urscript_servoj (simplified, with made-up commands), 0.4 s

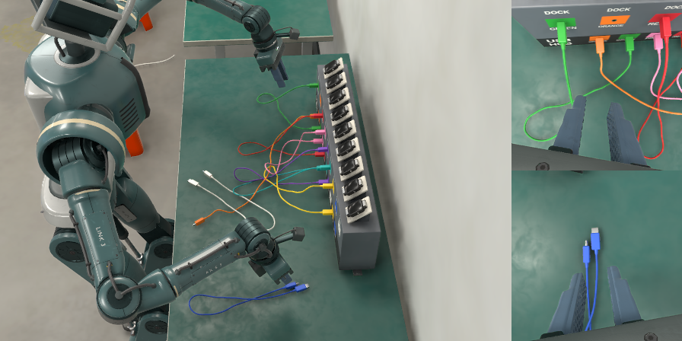R joints 27 62 -36 107 63 -71 4, 469 -317 99, 32 17 -93, 48 -88 0, 24. L joints 78 68 -87 104 76 -64 22, 505 324 162, 34 -11 -93, -29 -96 0, 24. Torso joints 445. Base. Camera 408 -1256 1427, 0 69 -72, 100 -3 -2
right: servoj([0.4779, 1.0735, -0.6233, 1.8719, 1.1018, -1.2447, 0.0628])
right: rq_move(200)
left: servoj([1.3576, 1.1802, -1.5109, 1.8166, 1.3260, -1.1139, 0.3792])
left: rq_move(200)
set_torso([0.445])
set_base([0.000, 0.000, 0.0000])

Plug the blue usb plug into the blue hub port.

right: servoj([0.4123, 0.9607, -0.6461, 1.8172, 0.8752, -1.1034, 0.2672])
left: servoj([1.3740, 1.2462, -1.4994, 1.8268, 1.4662, -1.2141, 0.0522])
set_base([0.000, 0.000, -0.0006])
